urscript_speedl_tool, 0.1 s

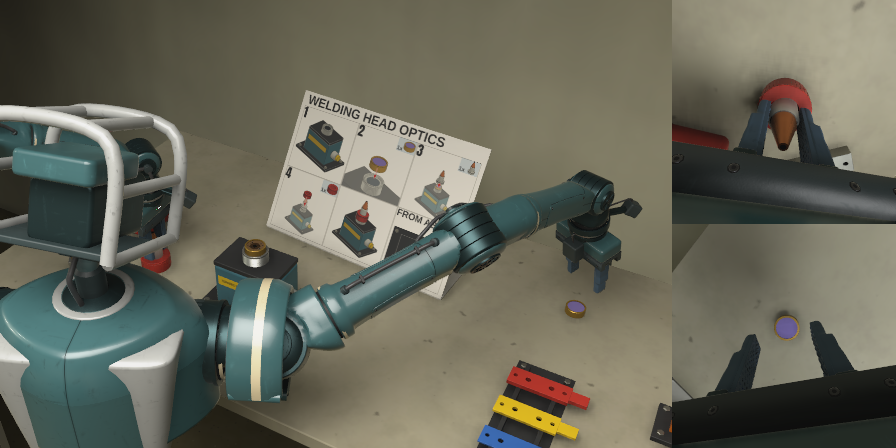R 477 908 1095, 21 97 14, 52 1 -85, 54. L -340 957 1217, 0 100 1, -42 1 -91, 29. Base. Camera 999, 1 59 81, 100 -2 0

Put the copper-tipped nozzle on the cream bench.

speedl(in_tool([0.000, 0.000, 0.000, 0.00, 0.00, 0.00]), a=5) # right
rq_move(129) # right
speedl(in_tool([0.001, -0.001, 0.012, 0.00, 0.00, 0.00]), a=5) # left
rq_move(130) # left
set_base([0.000, 0.000, 0.00])
